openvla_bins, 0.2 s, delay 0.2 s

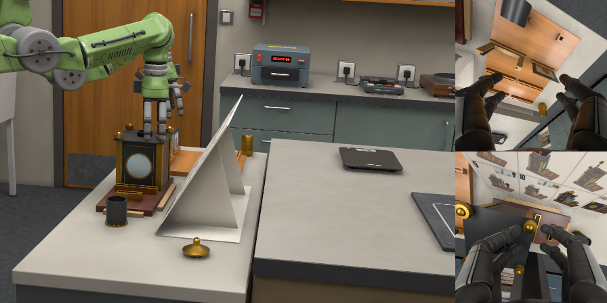R -189 -48 1619, -5 97 25, 16 25 -95, 31, tips 18 -24 146, 18 23 147, -18 23 147, -18 -23 147. L -176 -130 1956, 13 94 31, -30 -26 92, 93, tips 18 54 147, 18 -54 146, -18 -54 147, -18 54 147. Base. Camera 543, 6 -97 -25

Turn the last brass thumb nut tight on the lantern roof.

131 130 125 131 76 115 63 128 128 128 128 128 128 128 128 128 128 128 128 128 128 128 128 128 128 188 128 128 128 128 128 128 128 128 128 128 128 128 128 128 128
